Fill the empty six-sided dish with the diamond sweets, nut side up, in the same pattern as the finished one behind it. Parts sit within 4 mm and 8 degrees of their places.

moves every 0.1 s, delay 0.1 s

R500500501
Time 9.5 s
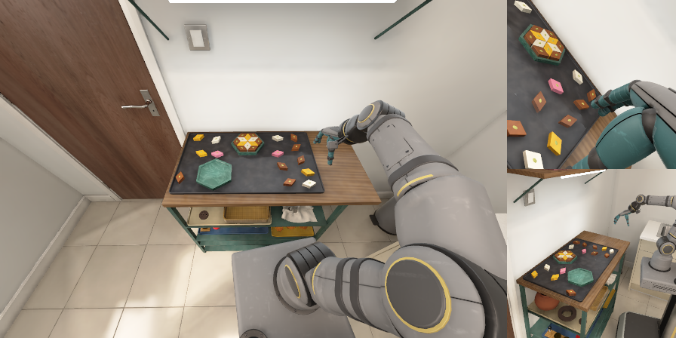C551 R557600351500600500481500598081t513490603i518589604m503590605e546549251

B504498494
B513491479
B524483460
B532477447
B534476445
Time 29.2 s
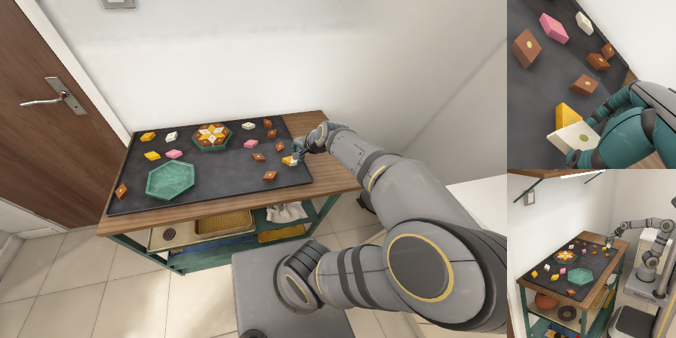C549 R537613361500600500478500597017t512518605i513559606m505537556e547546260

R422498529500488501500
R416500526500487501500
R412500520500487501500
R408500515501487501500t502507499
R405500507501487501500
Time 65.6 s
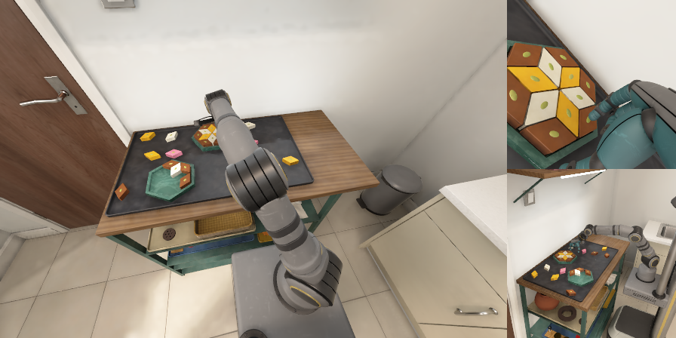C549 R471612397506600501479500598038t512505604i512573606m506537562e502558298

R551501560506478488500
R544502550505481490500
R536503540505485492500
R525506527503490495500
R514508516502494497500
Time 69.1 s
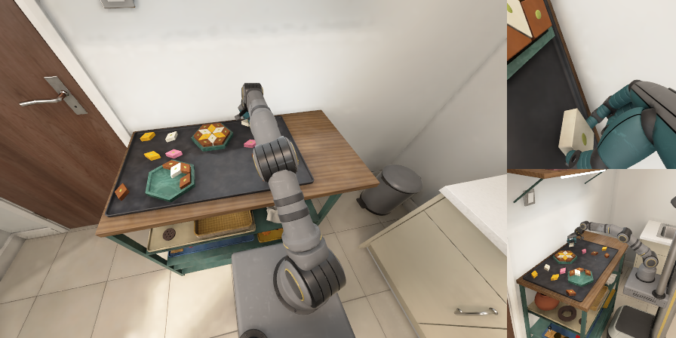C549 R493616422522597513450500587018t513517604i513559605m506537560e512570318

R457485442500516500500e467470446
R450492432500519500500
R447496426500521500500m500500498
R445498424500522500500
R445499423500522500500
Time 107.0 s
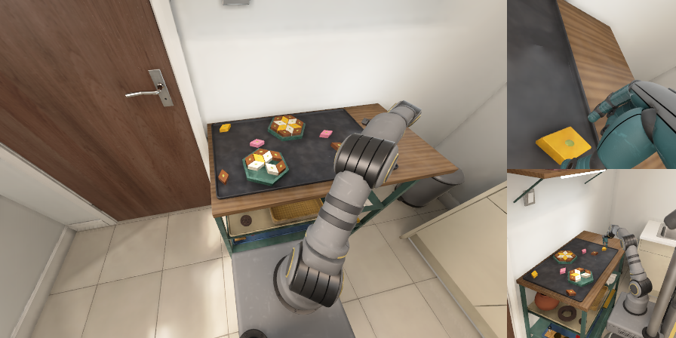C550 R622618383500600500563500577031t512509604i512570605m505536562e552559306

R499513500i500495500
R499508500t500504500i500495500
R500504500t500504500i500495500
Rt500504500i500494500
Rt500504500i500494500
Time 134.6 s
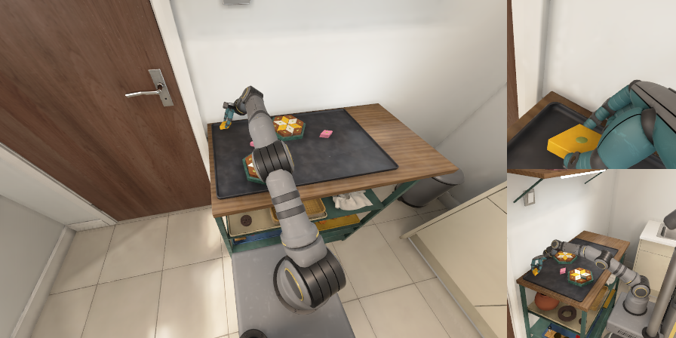C550 R469617418454588488475500597019t513515605i512556606m505537560e512577321

R540488438500486500500
R546495427500483500500m500500498
R549498420500482500500
R550500417499481500500
R551500416499480499500
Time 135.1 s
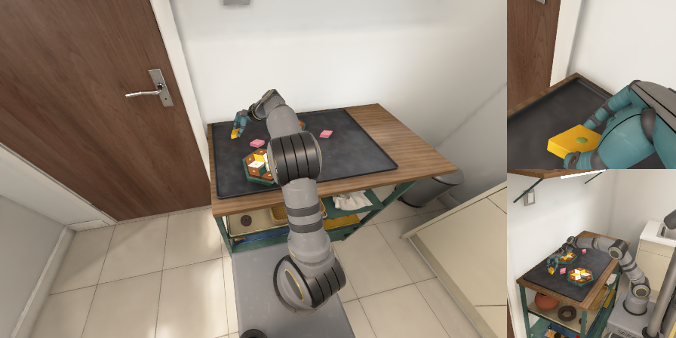C550 R484613394457588481458499591019t512515605i512555606m505537557e518557306

R550501417499480499500
R548500422499481499500
R544500428499483500500
R538500439499485500500
R531502450499488500500
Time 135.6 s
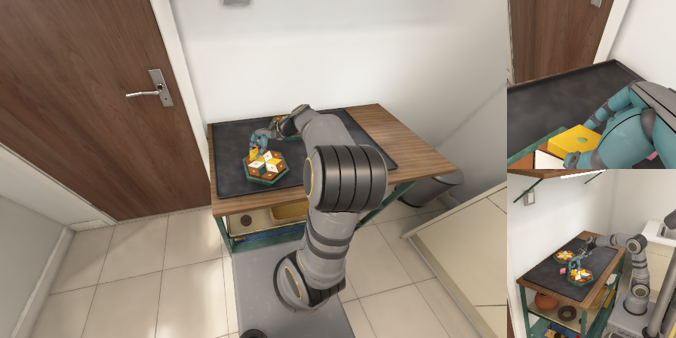C550 R502613364463588472439499579019t512515605i512555606m505537556e530546287

R521505466499491500500
R514508480
R507508490
hold
hold
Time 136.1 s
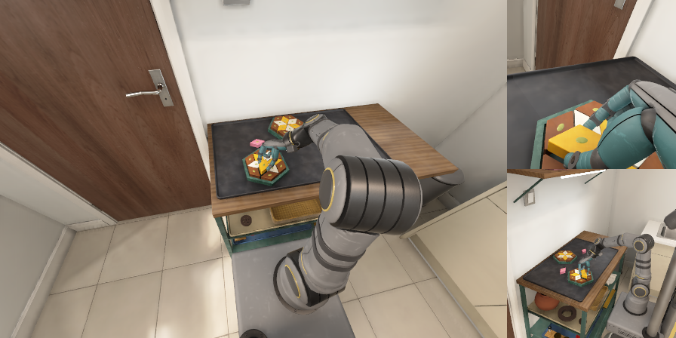C550 R509615353465588468432499573019t512515605i512555606m505537556e533545280

hold
hold
R499500502
R498501503500499500500
hold
R499502502
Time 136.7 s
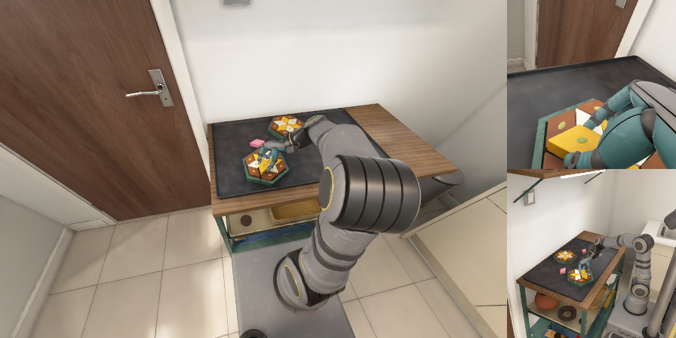C550 R509615353466588468431500572019t512515605i512555606m505537556e533545280

R500504502
R500506501
R500508501
R500508500
R500507500
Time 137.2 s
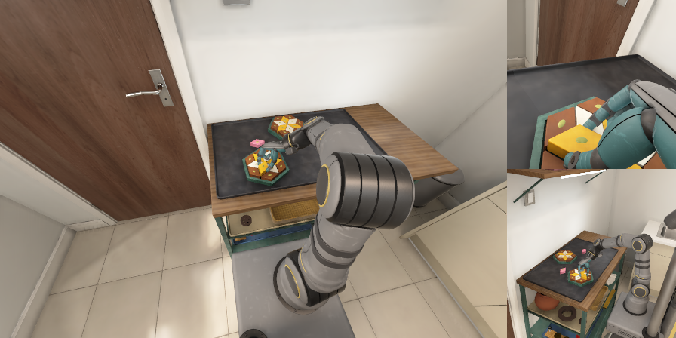C550 R508617353466588468431500572019t512515605i512555606m505537556e533545281

hold
hold
R501501501
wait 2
Rt501506499i501495499m500500499
Rt500502500i500498500m500500499
Rt500499500i500501500m500500501
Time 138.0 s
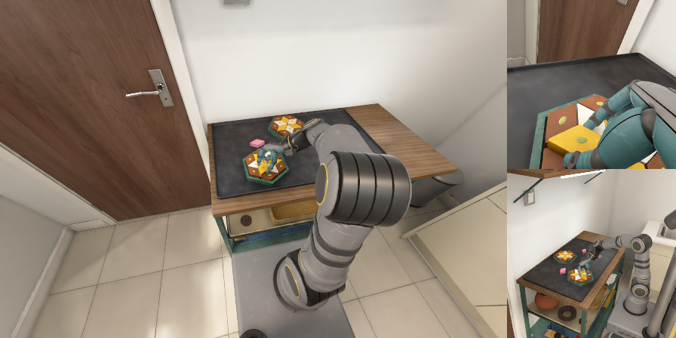C550 R509619353466588468431500572019t513515605i512555606m505537556e533545282

Rt500499500i500501500m500500501
Rt500498500i500502500
Rt500497500i500503500
Rt499494500i500508500m500500501
Rt499493499i500513499m500500502
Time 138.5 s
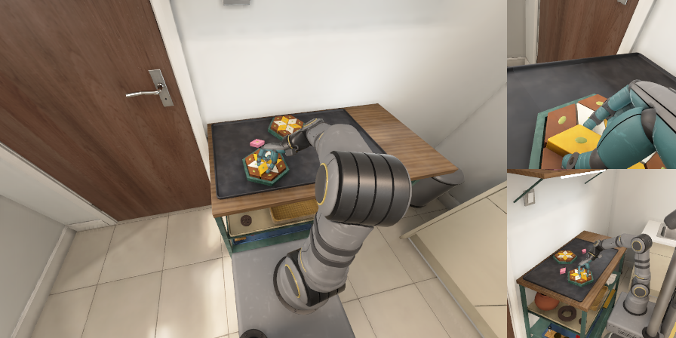C550 R509619353466588468431500572022t513513605i513557606m505537557e533545282

Ri500513499
Rm500500504
Ri500504499
Rt499499500i500497500m500500503
hold
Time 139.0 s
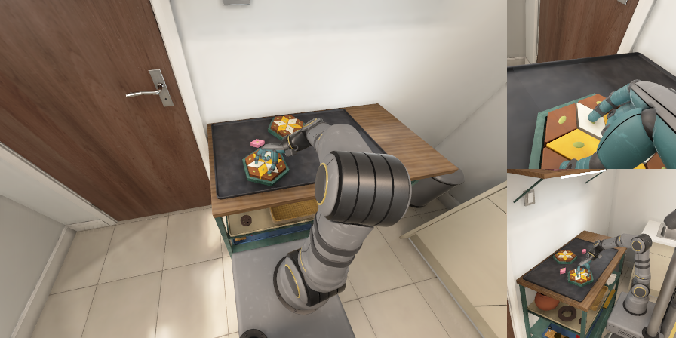C550 R509619353466588468431500572035t513507604i513571605m505537561e533545282

Rt499500500i500496500
Rt499501500i500498500
hold
Rt499502500
hold
R500499500t499496501i500505501
R500495500t499490500i500510500
R500489500t499488500i500509500
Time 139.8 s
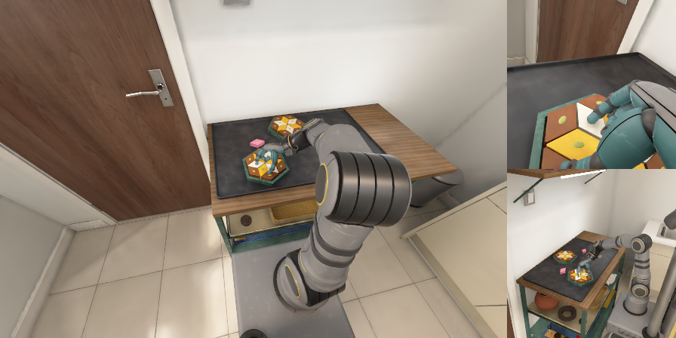C550 R509619353466588468431500572035t512506605i513569605m505537562e533545282

R500479500t500493500
R502470501t501500500
R510462505t501505500
R521459511t501506500
R538467517
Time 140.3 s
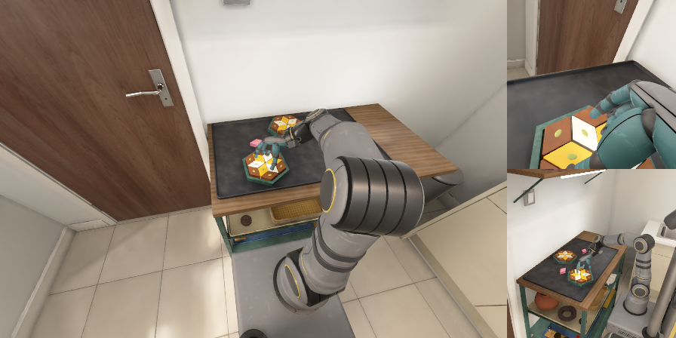C550 R510610354466588468431500572044t513500605i513576605m505537562e534545279

R553479521
R561491521
R562497519
R555499514
R546500510
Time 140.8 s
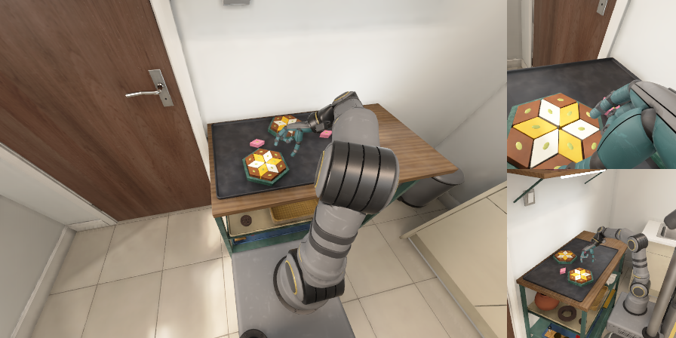C550 R529603361466588468431500572042t513502605i513576605m505537562e534547288

R535500506e503508521
R524500504
R514500502
hold
R503500501
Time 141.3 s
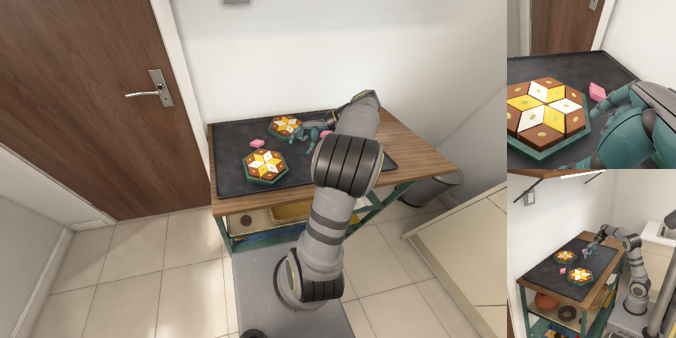C550 R540603363466588468431500572042t513502605i513576605m505537562e535550296

hold
hold
hold
hold
R500500500
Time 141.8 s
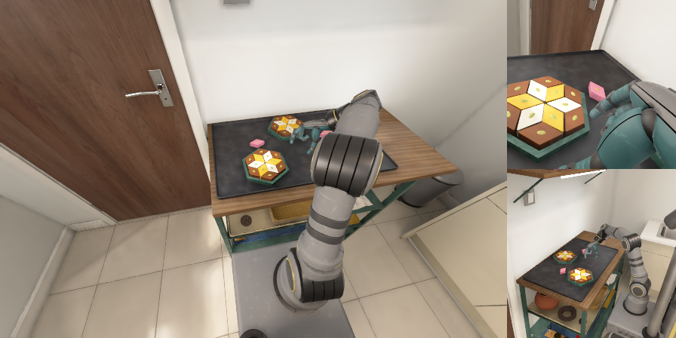C550 R541603363466588468431500572042t513502605i513576605m505537562e535550296

hold
hold
hold
hold
hold
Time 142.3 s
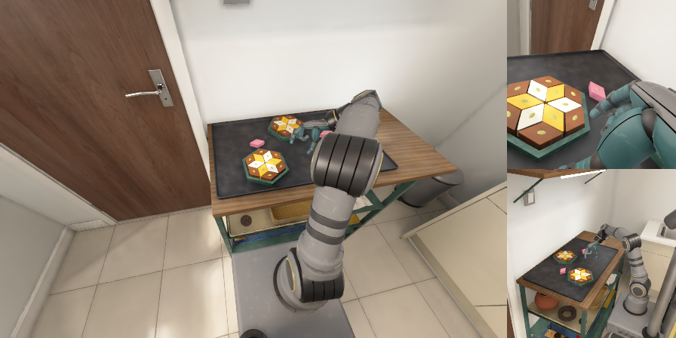C550 R541603363466588468431500572042t513502605i513576605m505537562e535550296

done
